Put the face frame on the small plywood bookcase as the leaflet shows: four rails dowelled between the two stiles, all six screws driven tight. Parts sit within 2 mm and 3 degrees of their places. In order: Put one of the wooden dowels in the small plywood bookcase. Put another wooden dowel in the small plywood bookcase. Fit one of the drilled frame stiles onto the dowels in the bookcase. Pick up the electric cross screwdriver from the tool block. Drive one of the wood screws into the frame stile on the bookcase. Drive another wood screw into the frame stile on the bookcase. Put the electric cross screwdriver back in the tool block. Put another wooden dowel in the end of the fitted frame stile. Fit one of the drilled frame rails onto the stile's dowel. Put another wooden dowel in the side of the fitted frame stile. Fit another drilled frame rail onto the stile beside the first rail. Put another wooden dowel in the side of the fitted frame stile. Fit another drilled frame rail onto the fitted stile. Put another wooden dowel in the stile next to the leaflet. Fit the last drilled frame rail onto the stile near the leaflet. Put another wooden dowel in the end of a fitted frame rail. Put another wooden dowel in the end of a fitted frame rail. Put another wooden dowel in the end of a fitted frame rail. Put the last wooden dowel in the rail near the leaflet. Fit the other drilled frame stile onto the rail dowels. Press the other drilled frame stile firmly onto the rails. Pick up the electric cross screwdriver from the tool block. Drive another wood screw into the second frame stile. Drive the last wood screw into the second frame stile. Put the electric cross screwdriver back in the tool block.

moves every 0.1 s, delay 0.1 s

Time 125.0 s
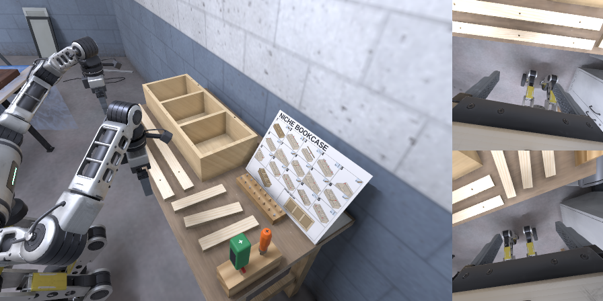C542 R442639370500600500542500409110e419615309 L384632459500600500542500409110e324610484

hold
R500498500 L500498500
R500493500e500493500 L500492500e500493500
R500485500e500485500 L500485500e500485500
R500479500e500479500 L500479500e500480500
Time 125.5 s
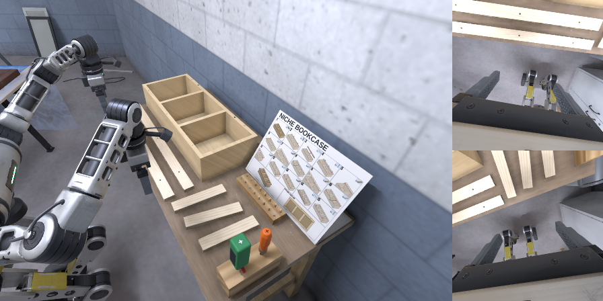C542 R442636370500600500542500409110e419614310 L384630459500600500542500409110e325609484

R500475500e499477501 L500475500e501477499
R500475500e499477501 L500475500e501477499
R500478500e500479500 L500479500e500479500
R500479500e500479500 L500479500e500479500
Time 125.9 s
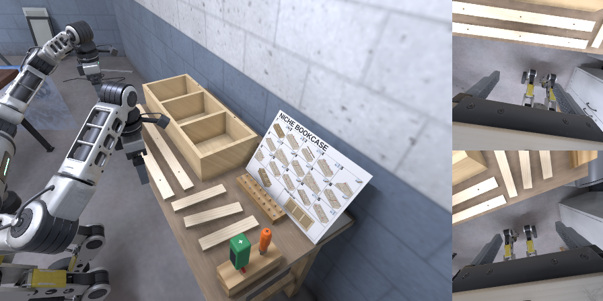C542 R442625370500600500542500409110e419604310 L384619459500600500542500409110e325599483

R500480500e500480500 L500480500e500479500
R500480500e500480500 L500481500e500480500
R500481500e500480500 L500481500e500480500
R500481500e500480500 L500480500e500480500
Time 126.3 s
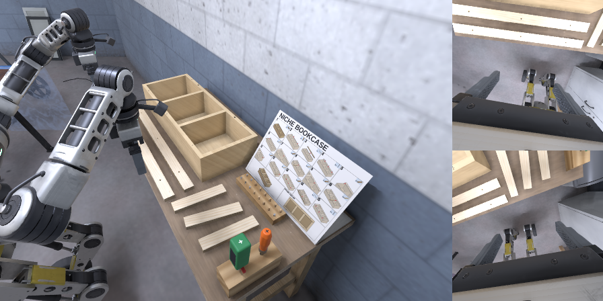C542 R442616370500600500542500409110e419595310 L384610459500600500542500409110e325590483

R500480500e500480500 L500480500e500480500
R500481500e500481500 L500481500e500481501
R500486500e501483498 L500486500e499483502
R500493500e501490498 L500493500e499489502
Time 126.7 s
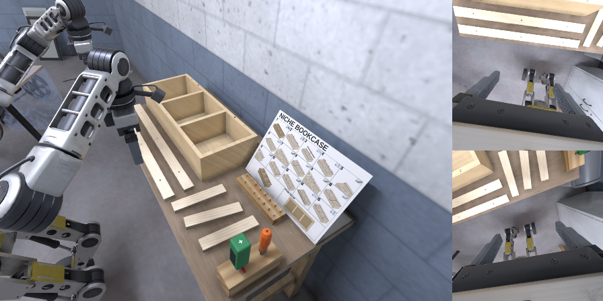C542 R442608370500600500542500409110e419587310 L384602459500600500542500409110e325581483

hold
hold
R500500500
hold
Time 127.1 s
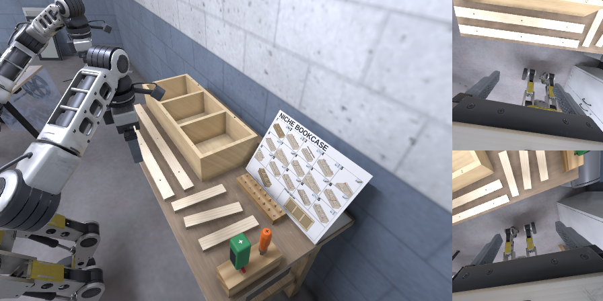C542 R442607370500600500542500409110e419584309 L384601459500600500542500409110e324579484

hold
L500500499
L501500497498499500500
L502501495496498499500
L503502492494497498500e497500501
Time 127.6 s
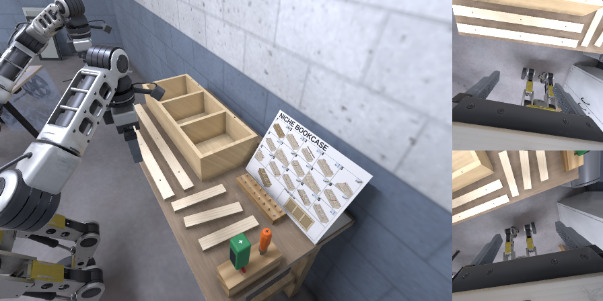C542 R442607370500600500542500409110e419584309 L384601458501600497543497410110e325579484

L504502488491495497500e495499501
L505500484489493497500e495500501
L506500480486492498500e496501502
L507498477483490498500e495502503
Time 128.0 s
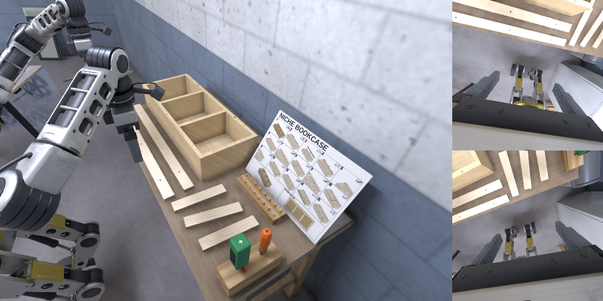C542 R442607370500600500542500409110e419584309 L386601452505599484550484415110e323579484

L508496475480488498500e493502503
L509492472477486499500e492502503
L510487471475484500500e491502503
L511481471472482501500e491502503
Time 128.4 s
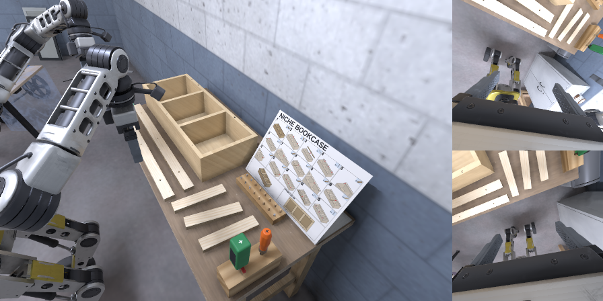C542 R442607370500600500542500409110e419584309 L390599440513589456564458436110e321579485

L513475472468480503500e490504504
L515469475465478506500e490504504
L517464481463476509500e489504504
L520458489460475512500e488504504
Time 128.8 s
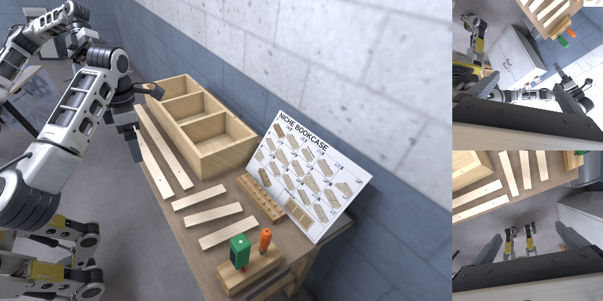C542 R442607370500600500542500409110e419584309 L396587429527560425581443484110e317580487

L523454498457475514500e488505504
L526453510454474517500e488506504
L528454523451474520500e487506504
L528458535449475521500e487506504
